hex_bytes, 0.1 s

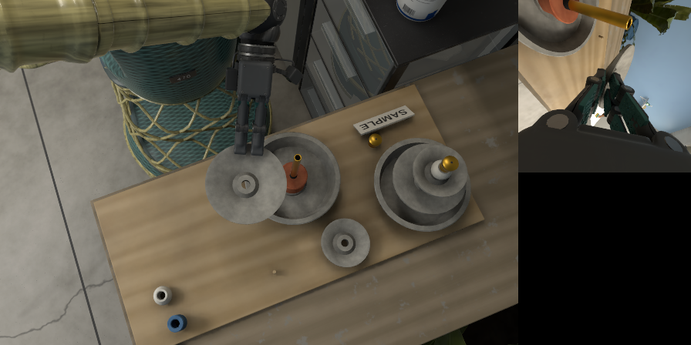R -21 790 268, -9 54 -83, 4 -84 -55, 10. Camera 1800, 0 97 26, 100 0 0

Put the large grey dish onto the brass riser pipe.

8B98277547FA8D17C1FFF
